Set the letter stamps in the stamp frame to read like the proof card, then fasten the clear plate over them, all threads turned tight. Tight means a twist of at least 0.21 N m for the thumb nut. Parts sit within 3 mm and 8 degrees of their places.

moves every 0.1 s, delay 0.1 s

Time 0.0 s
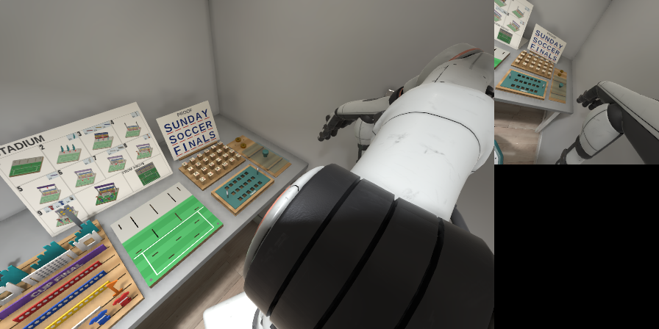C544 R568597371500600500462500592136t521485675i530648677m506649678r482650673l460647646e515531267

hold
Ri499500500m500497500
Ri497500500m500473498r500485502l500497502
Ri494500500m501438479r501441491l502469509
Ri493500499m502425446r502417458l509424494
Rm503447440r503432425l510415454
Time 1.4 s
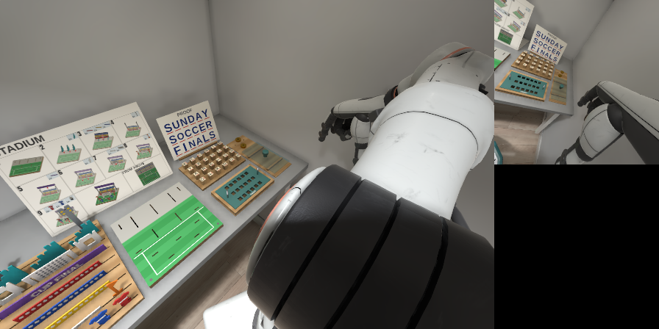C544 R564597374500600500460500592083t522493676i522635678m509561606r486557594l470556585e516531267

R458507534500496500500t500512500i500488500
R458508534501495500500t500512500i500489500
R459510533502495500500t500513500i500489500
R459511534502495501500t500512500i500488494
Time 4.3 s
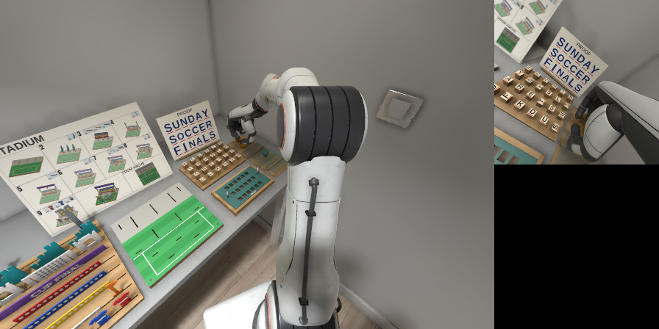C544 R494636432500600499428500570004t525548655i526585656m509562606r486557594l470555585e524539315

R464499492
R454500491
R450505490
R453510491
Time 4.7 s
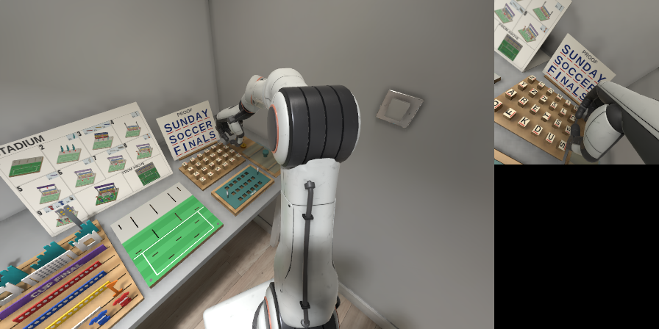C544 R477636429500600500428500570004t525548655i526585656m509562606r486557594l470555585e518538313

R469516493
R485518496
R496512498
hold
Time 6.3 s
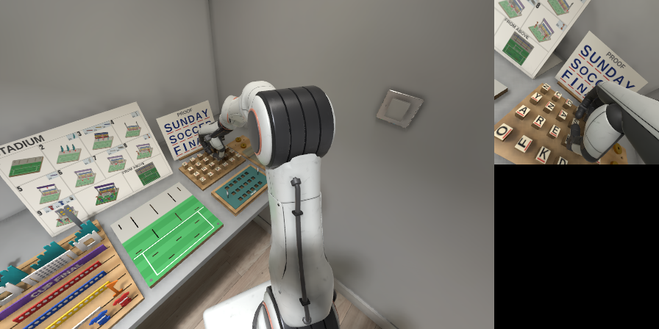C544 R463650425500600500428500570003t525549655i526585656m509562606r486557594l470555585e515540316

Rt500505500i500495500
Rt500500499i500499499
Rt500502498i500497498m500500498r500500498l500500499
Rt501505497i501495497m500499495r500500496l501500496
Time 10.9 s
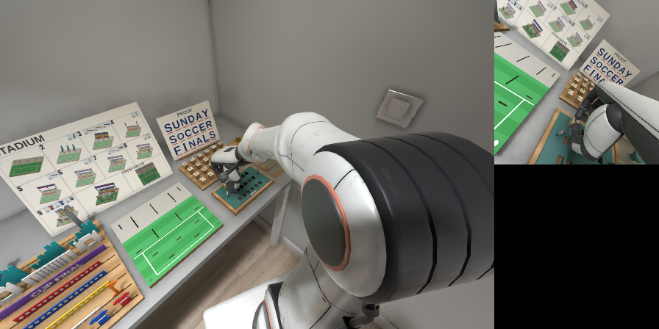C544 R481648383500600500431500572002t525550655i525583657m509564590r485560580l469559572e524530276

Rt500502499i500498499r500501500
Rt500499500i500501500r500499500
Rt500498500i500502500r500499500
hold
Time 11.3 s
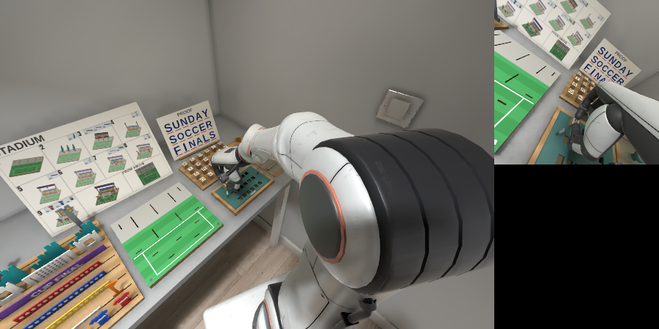C544 R481648384500600500431500572003t525549655i525584657m509564590r486560580l469559572e524530277

R500500499i500502500m500499505r500499503l500499502
R500498499m500499508r500498508l501497508
R500489500m500500508l500499506
R501479503m500500508l501499503
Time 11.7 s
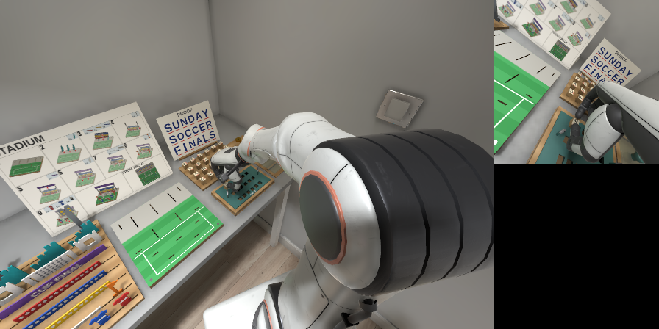C544 R481648383500600500431500572005t524548655i525586657m509563596r486558585l469557577e525530276

R503476519500499500500m500500503r500500503l501498504
R505479537m500500503r500500503l501498504
R506488549500498500500m500500503r500500503l501499505
R507496554r500500503
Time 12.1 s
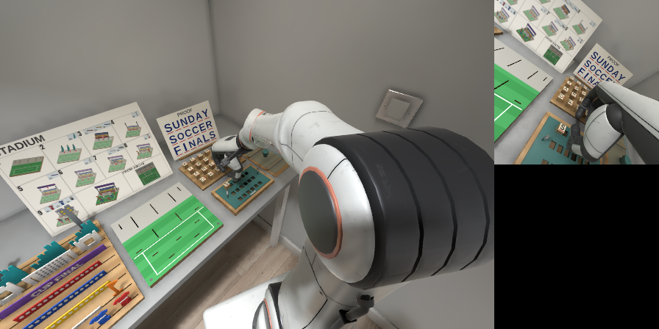C544 R482639395500600500430500572005t524548655i525586657m509563601r486557590l469555582e523530285

R507502553500499500500m500500503r500500503
R506506550m500499502
R505511536501499500500
R503514521r500500501
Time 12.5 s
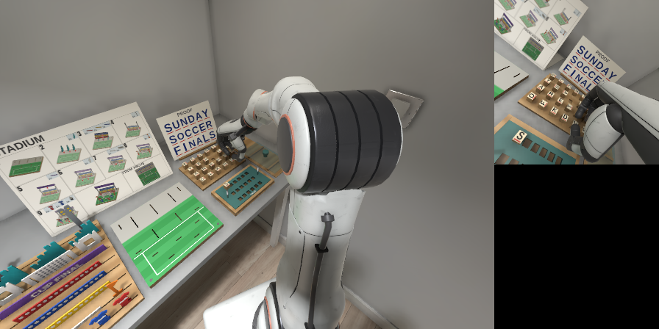C544 R485640414501600498429502570005t524548655i525586657m509562605r486557593l470555584e522533301

R501509508
hold
hold
hold
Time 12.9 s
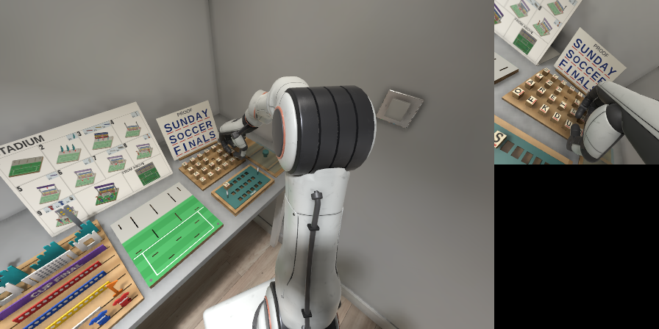C544 R486644420501600499428501570005t524548655i525586657m509561605r486557594l470555585e522535307

hold
R498505497
R497510496501500501500
R497513496
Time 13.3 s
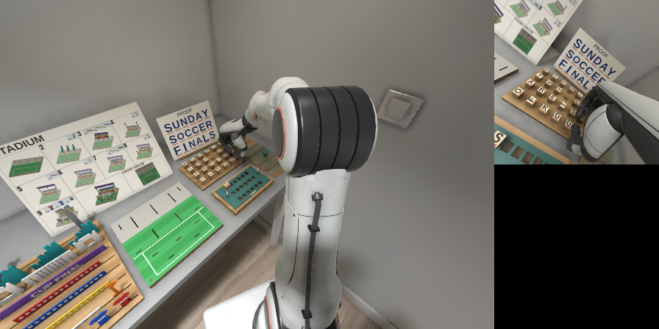C544 R485644420501600500428501570005t524548655i525586657m509561605r486557594l470555585e522535307

R499511497
R500508498
R500504499
hold
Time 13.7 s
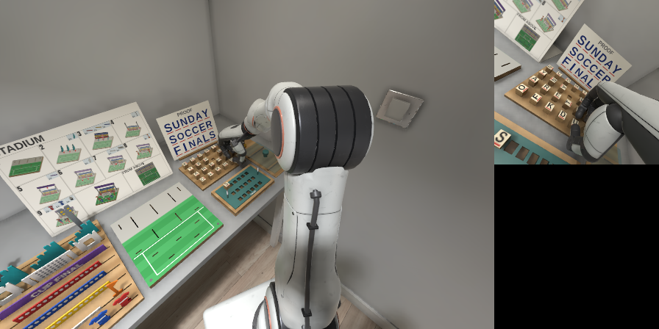C544 R484650419500600500428500570005t524548655i525586657m509561605r486557594l470555585e521536309

R500500499
Rt500503500i500497500
Rt500505500i500495500
Ri500495500
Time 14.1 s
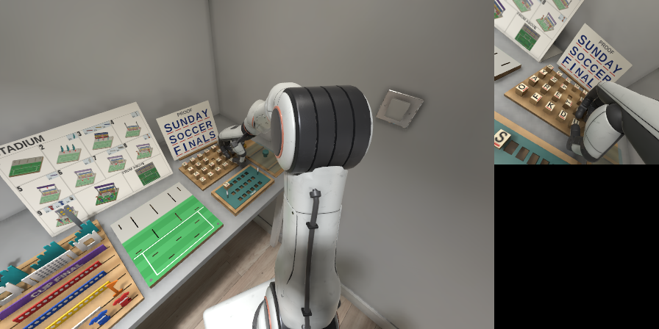C544 R484650419500600500428500570002t524549655i525584657m509561605r486557594l470555585e521536309

Rt500499500i500499500
Rt501502498i501498498m500500499r500500499l500501499
Rt501504497i501496497m500500496r500500496l501501497
Rt501506497i501495497m500499495l501501496
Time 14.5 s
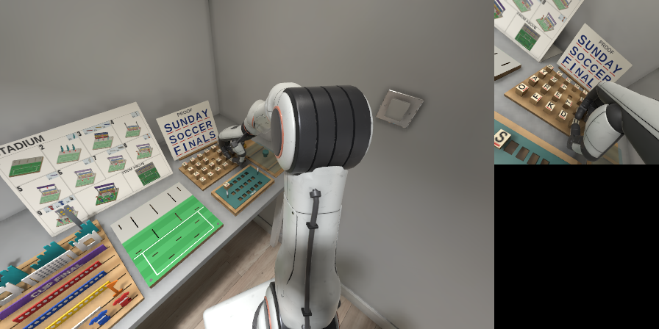C544 R484650419500600500428500570001t524549655i526583657m509561605r486557594l470555584e521536309

R500498500m500500495r500500496l501501496
R500495500m500500495r500500496l501501496
R500488499m500500495r500500496
R501479498m500500496r500501496l500501497
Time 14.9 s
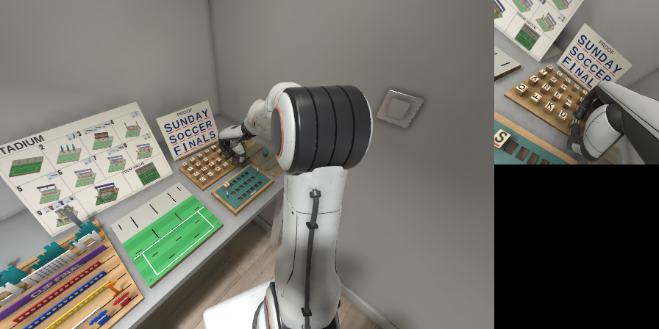C544 R484650419500600500428500570001t525549655i526583656m509561598r486557588l470557579e521536309

R502470491m500500496r500501496l500500497
R503464482m500500496r500501496l500501497
R504470470500501500500
R505481459499502500500m500501497r499501497l500501498
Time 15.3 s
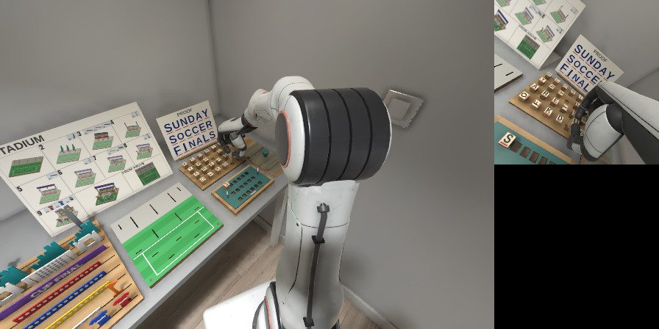C544 R485636413500600501428499570001t525549655i526583656m509561592r486558583l470558575e523532296

R506492452
R506498451499501500500m500502498r499502498l500501498
R506506453
R505511457499501499500
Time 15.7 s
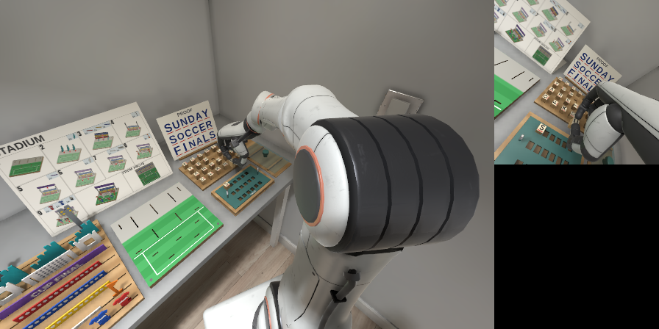C544 R487633394499600501430498572002t525549655i526583656m509563589r486559580l469559573e525530276

R503515471
R502516486
R501511495498500500500
hold
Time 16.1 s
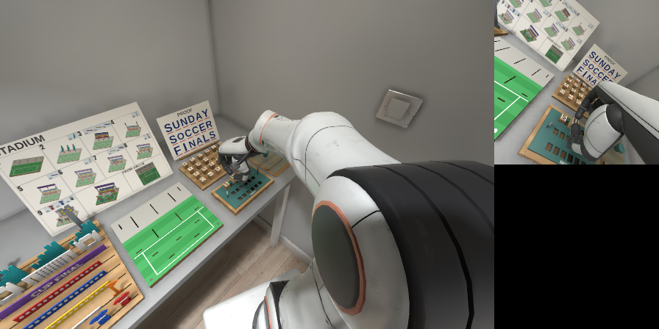C544 R488639384500600501431499572002t525549655i526583656m509563589r486560580l469559572e525530270

hold
hold
R496501505
R492502509
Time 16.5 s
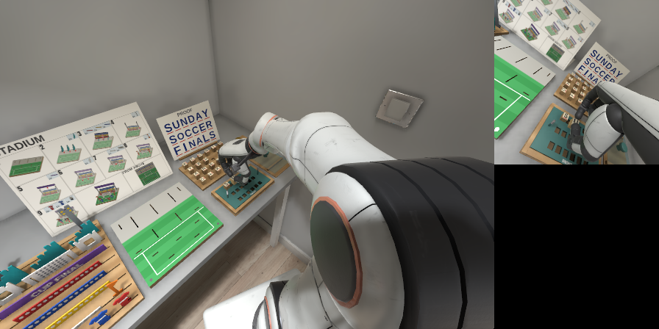C544 R488640384500600500431500572002t525549655i526583656m509563589r486560580l469559572e525530271

R492504508
R495506505
R497509503
R498511502
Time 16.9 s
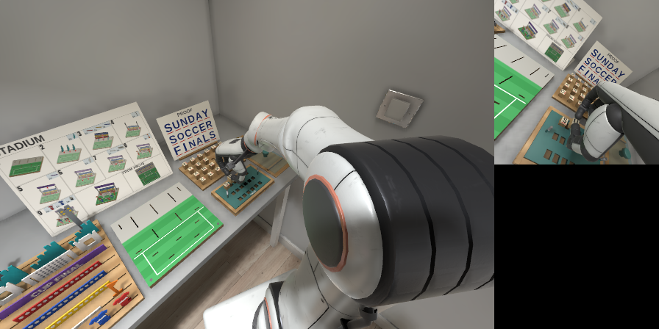C544 R485642387500600500431500572002t525549655i526583656m509563589r486560580l469559572e524530276

R499509500
R500506500
R501503500
R501503500
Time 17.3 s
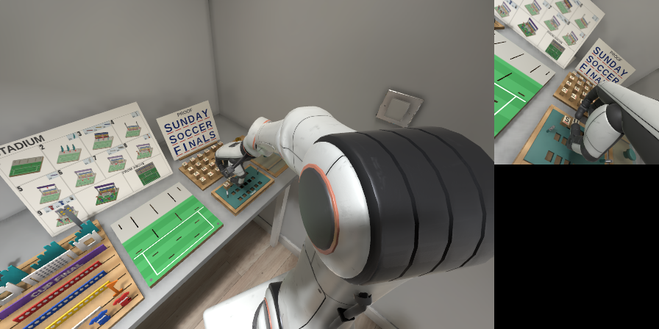C544 R485646387500600500431500572002t525549655i526583656m509563589r486560580l469559572e524530278

hold
hold
hold
R500503500
R500506500
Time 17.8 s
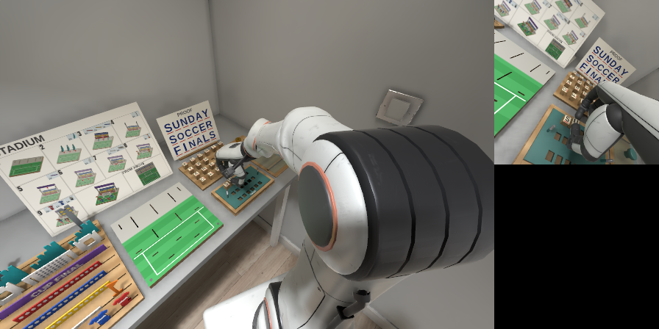C544 R485646387500600500431500572002t525549655i526583656m509563589r486560580l469559572e524530279

R500505500
R500503500t500505498i500496499r500501499
Rt500502499i500499499r500501500
Rt500499500i500501500r500499500
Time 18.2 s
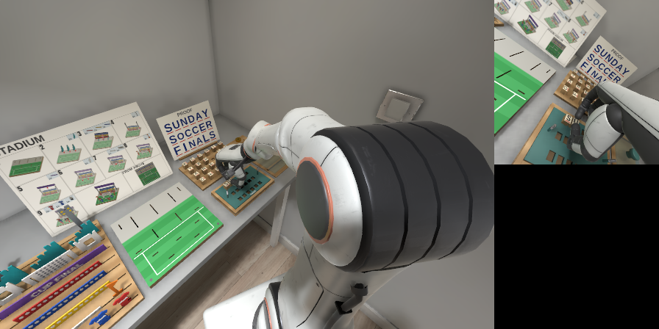C544 R485648388500600500431500572002t525549655i526583656m509563589r486560580l469559572e524530280

Rt500498500r500499500
R501498499i500502500
R501491499m500499505r500499503l500499502
R500483502m500499508r500498508l501497508
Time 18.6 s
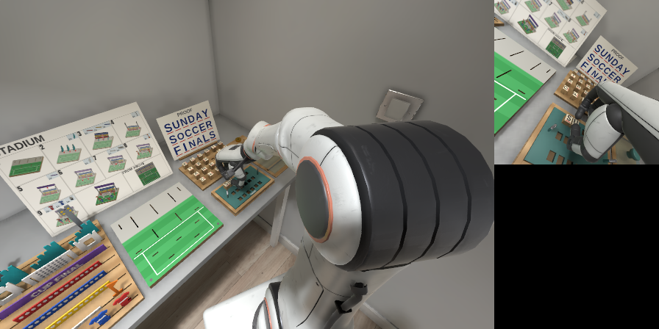C544 R485648387500600500431500572005t524548655i526584656m509563589r486559580l469559572e524530279

R498478512500499500500m499501510l500499506
R495477523m499500509l500499503
R493485533499499500500m500499507r500500503l501498504
R491494541500498500500m500499505r500500503l501498504
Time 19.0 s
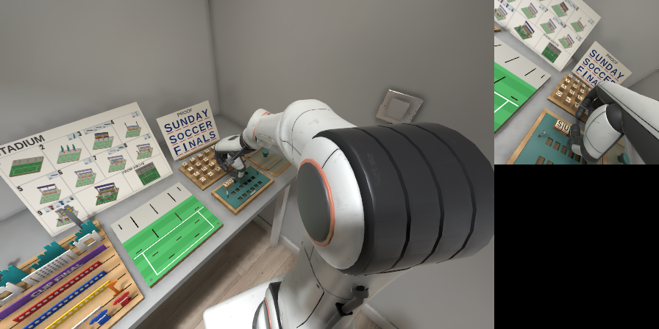C544 R484640392500600500430500572005t524547655i526585656m509563600r486557587l469557579e524530281

R491502543r500500503l501499504
R492507538501499500500r500500503l501500503
R494511525m500500501r500500503
R497512513501499501500
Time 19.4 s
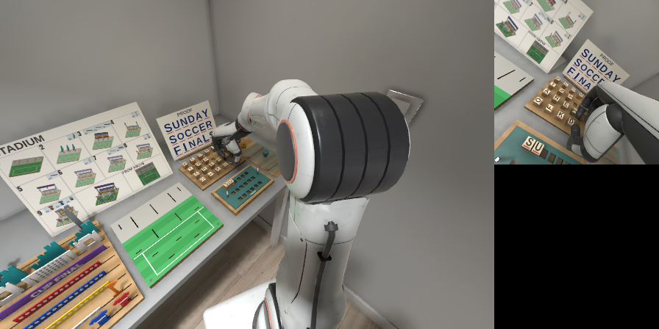C544 R480641411501600499428501570005t524547655i526586656m509562605r486557592l470555584e521533300

R500507504
R501502500
hold
hold
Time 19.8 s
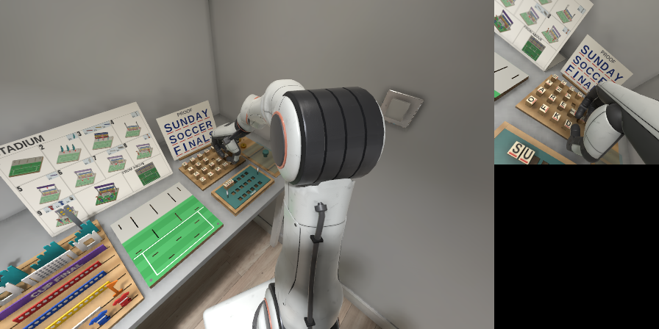C544 R479644413500600499428500569005t524547655i526585656m509561605r486557593l470555585e521534302

R498505497
R497510495501501500500
R497512495
R499511497
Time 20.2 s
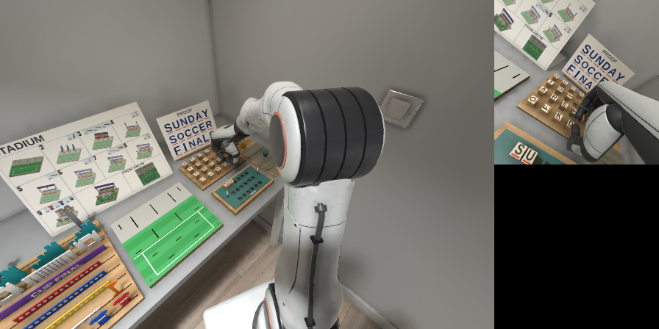C544 R478647412500600500428500570005t524547655i526585656m509561605r486557593l470555585e520534303

R500508499
R500505499
hold
hold
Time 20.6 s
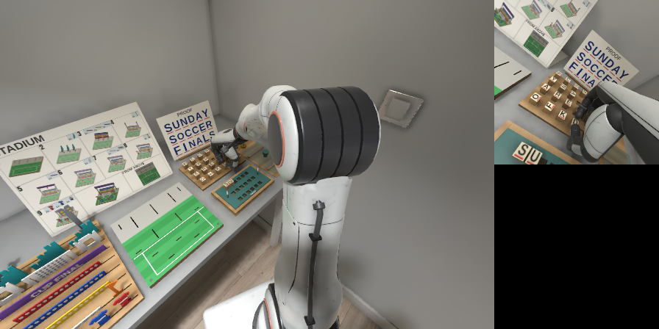C544 R478650412500600500429500570005t524547655i526585656m509561605r486557593l470555585e520534304

hold
Rt500505500i500496500
hold
Ri500496500
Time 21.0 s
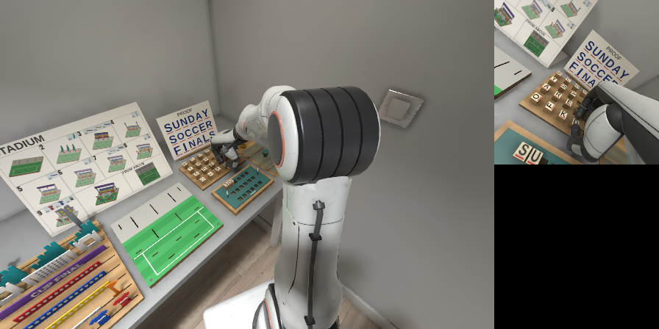C544 R478650412500600500429500570003t524549655i526585656m509561605r486557593l470555585e520534304

Rt500500499i500499499
Rt501502498i501497498m500500498r500500498l500501498
Rt501505497i501495497m500499495r500500496l501500496
Rr500500496l501501496
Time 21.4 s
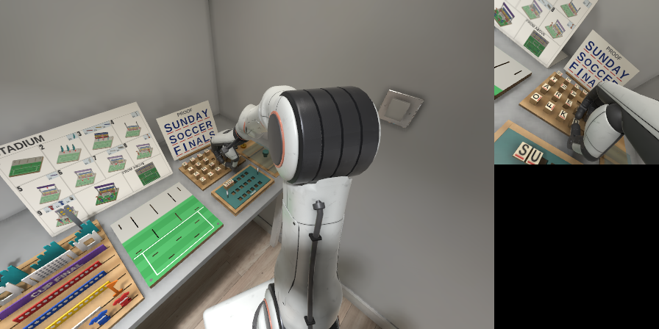C544 R478650412500600500429500570001t524550655i526583656m509561605r486557593l470555584e520534304

R500497500t501506498i501494498m500500495r500500496l501501496
R501491500m500500495r500500496l501501496
R501483499m500500496r500501496
R504473495t500506497m500500496r500501496l500501497
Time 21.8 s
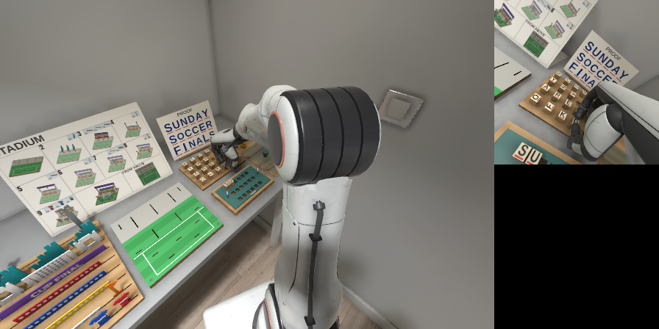C544 R478649412500600500428500570001t525550655i526583657m509561598r486557587l470557579e520534303

R509463489m500500496r499501496l500500497
R517465480500501500500m500500496r499501496l500501497
R526477470499502500500m500501497l500501497
R531492464
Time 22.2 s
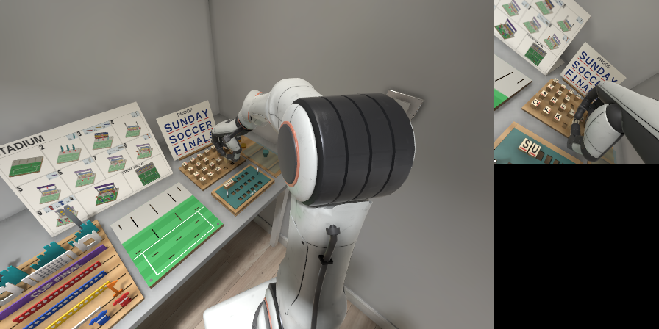C544 R483634406500600501429499571001t524550655i526583657m509561592r486558582l470558574e523531288

R533503462499501499500t501506497m500502498r500502498l500501498
R526512470499502499500
R515517482
R507515492
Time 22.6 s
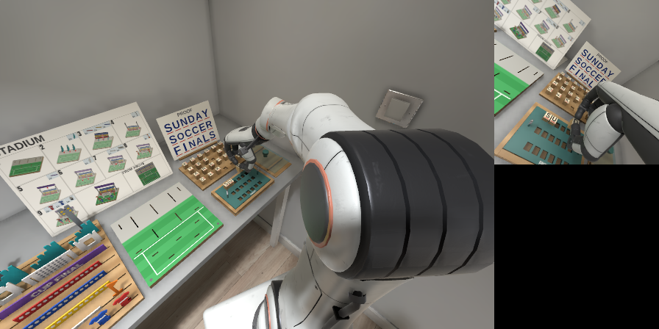C544 R495636392499600501431499573002t524550655i526583657m509563590r486560580l469559572e524530277

R503509497
hold
hold
hold
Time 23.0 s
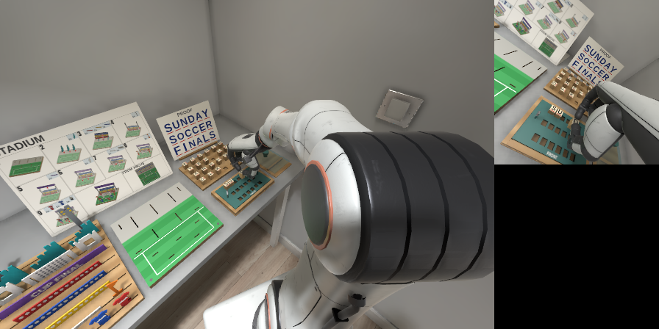C544 R496640391500600500431500573002t524550655i526583657m509563590r486560579l469559572e524530278

R495500505
R491501509
R492504509
R495507505
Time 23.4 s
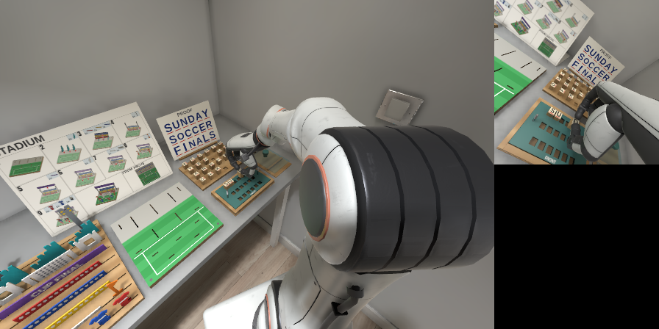C544 R493640394500600500431500572002t524550655i526583657m509563590r486560579l469559572e524530281

R497509503
R499510502
R500508501
R500505500
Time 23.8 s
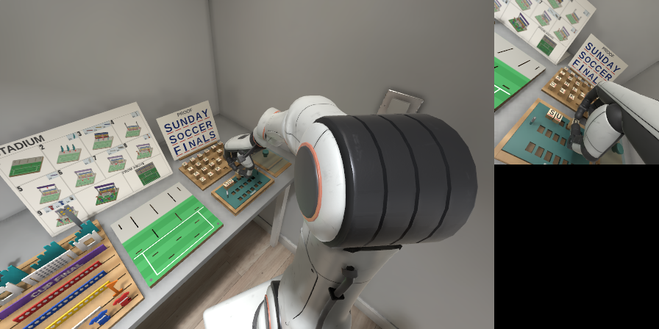C544 R492644395500600500431501573002t524550655i526583657m509563590r486560579l469559572e524530284

R500504499
R500504499
hold
hold
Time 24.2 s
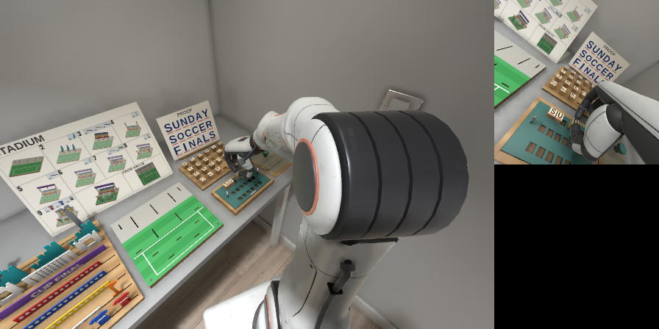C544 R492646395500600500431500573002t524550655i526583657m509563590r486560579l469559572e524530285

hold
R501503500
R501506500
R501505500
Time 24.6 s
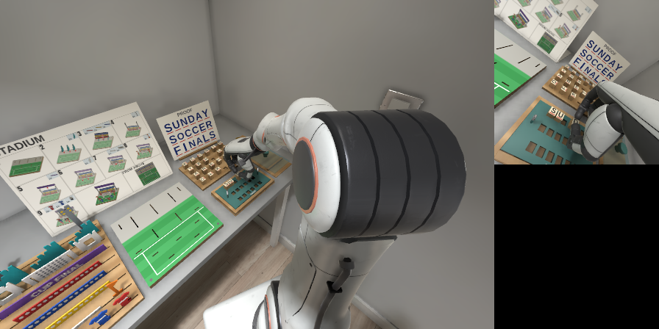C544 R492647395500600500431500572002t524550655i526583657m509563590r486560579l469559572e524530285

R500502499t501505498i500496498
Rt500502499i500499499
R500500500t500499500i500501500
Rt500498500i500501500
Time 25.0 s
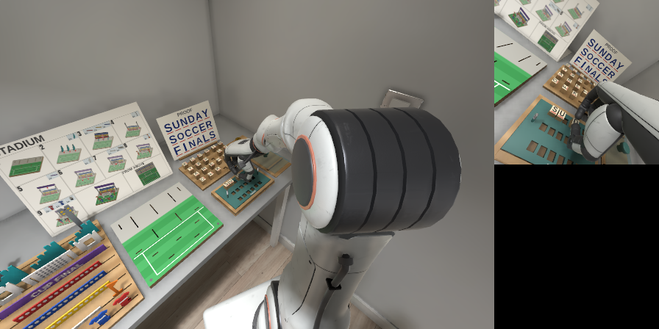C544 R492649395500600500431500573002t524550655i526583657m509563590r486560579l469559572e524530286

Rt500497500i500502500
Rt500499500i500502500m500499506r500500504l501498505
R501497499m500499508r500498505l500498504
R501488499m500500509r500496506l501498508
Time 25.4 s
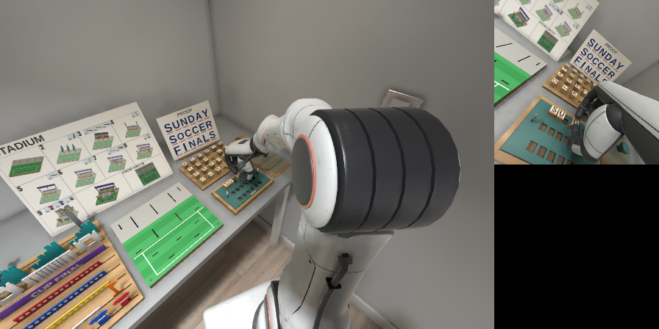C544 R492648395500600500431500573005t524548655i526585657m509562595r486559583l469557575e524530286

R497479500m500500508r500498507l500499505
R481477505500499500500m500500507r500499506
R464482509m500499505r500501505l500500502
R452488512500499500500i499500500r500500503l501500502
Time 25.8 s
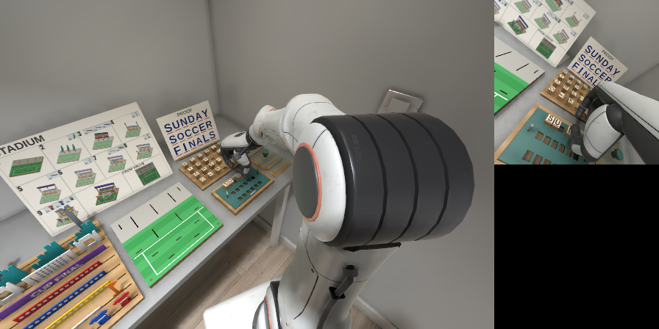C544 R484640397500600500431500572004t524548655i526586657m509562604r486557591l469556581e523530285

R449495512500499500500m500500501r500500503l501500502
R447498513500498501500l501500502
R448500512
R448503512501499501500l500499502
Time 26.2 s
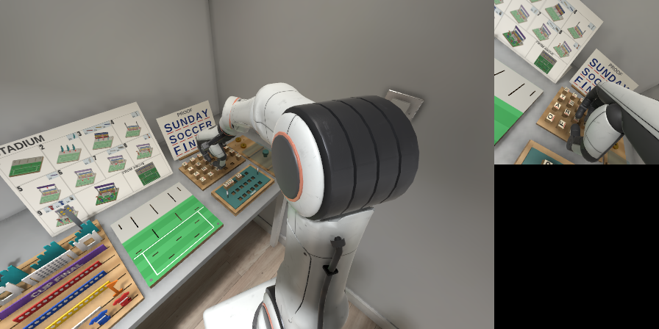C544 R462639403501600499429501571004t524548655i525586657m509561605r486557594l470556583e519532294

R451506511
R463510509
R478512505501499502500
R490509502
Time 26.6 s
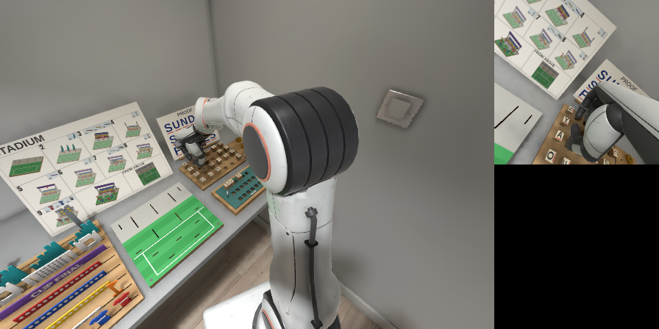C544 R446643407501600499428501570004t524548655i525586657m509561605r486557594l469555585e513535302

hold
hold
hold
hold
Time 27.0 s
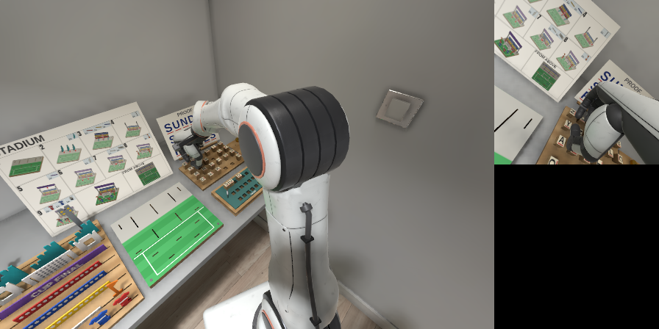C544 R445644407500600500428500569004t524548655i525586657m509561605r486557594l469555585e512535303

hold
R502499499
hold
hold
hold
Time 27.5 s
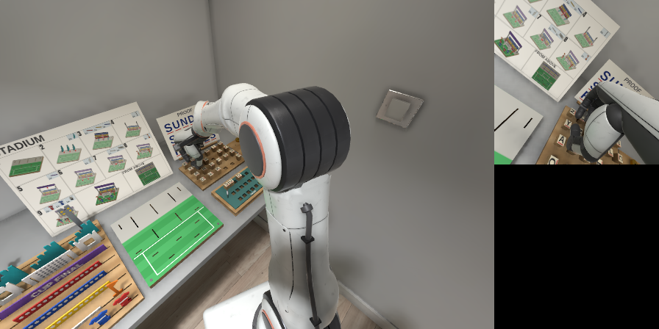C544 R445644407500600500428500570004t524548655i525586657m509561605r486557594l469555585e513535303

R498505497
R496510495
R497513495
R499511497
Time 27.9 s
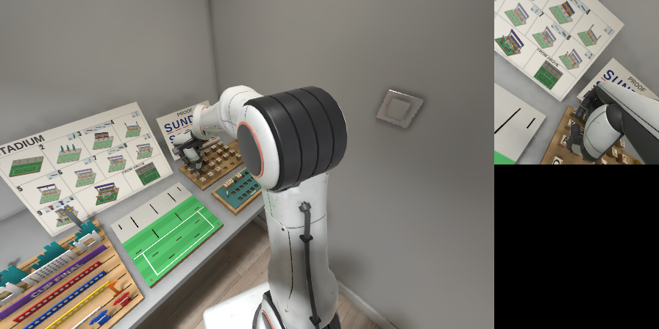C544 R444647406500600500428500570004t524548655i525586657m509561605r486557594l469555585e512535304

R500508498
R500504499
hold
hold
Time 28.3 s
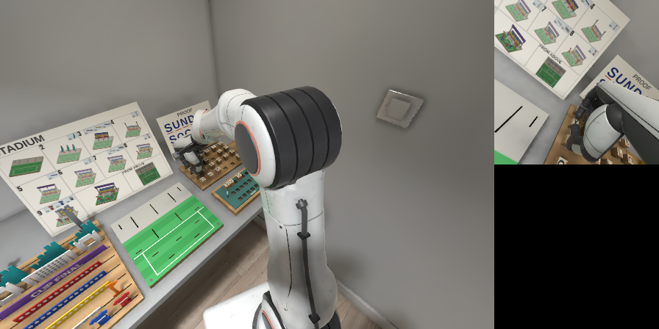C544 R444650405500600500428500570004t524548655i525586657m509561605r486557594l469555585e511535305

Rt500503500i500497500
Rt500505500i501495500
Ri501495500
Rt500499499i500499499
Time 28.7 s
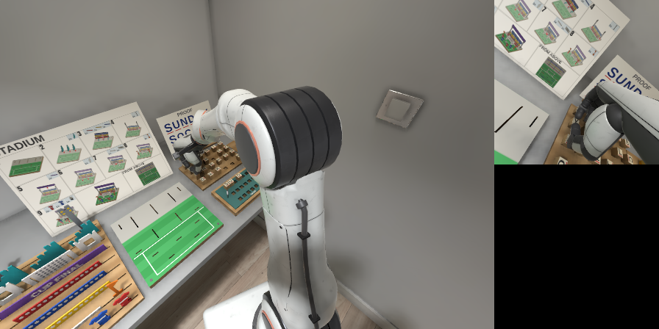C544 R443650405500600500428500570001t524550656i526583658m509562605r486557594l469555585e511535305

Rt500502498i500497498m500500499r500500499l501500499
Rt501505497i501496497m500500496r500500496l501501496
Rt501506497i501495497m500499495
R501498500m500500495r500500496l501501496
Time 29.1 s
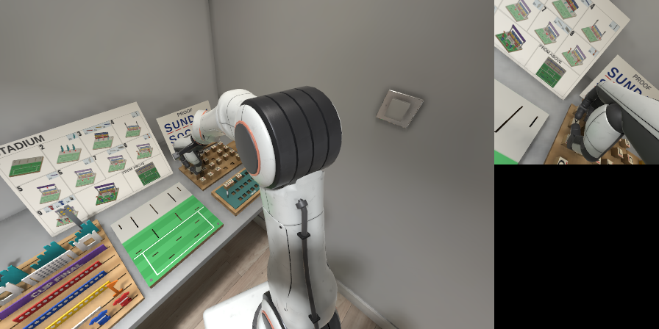C544 R443650405500600500428500570001t524549655i526583656m509561601r486557590l470556581e511535305

R501495500t501507497i501494498m500500495r500500496l501501496
R501486499m500500496r500500496
R504477499500501499500m500500496r500501496l500501497
R516469499m500500496r499501496l500501497
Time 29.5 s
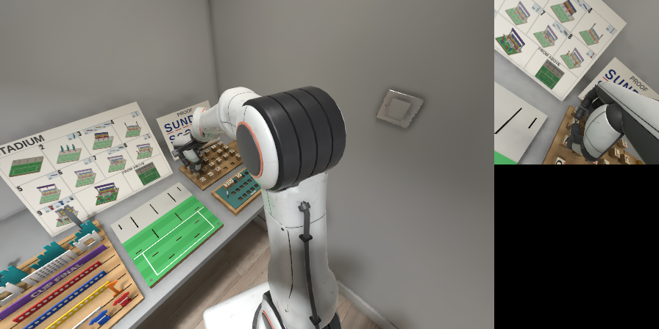C544 R444645405500600500429500570001t524550655i526583657m509561596r487557586l470557577e512535302

R530466499m500500496r499501496l500501497
R544472499m500501496r499501496l500501497
R551484499499501500500
R556493499499501500500m500502498r500502498l500501498
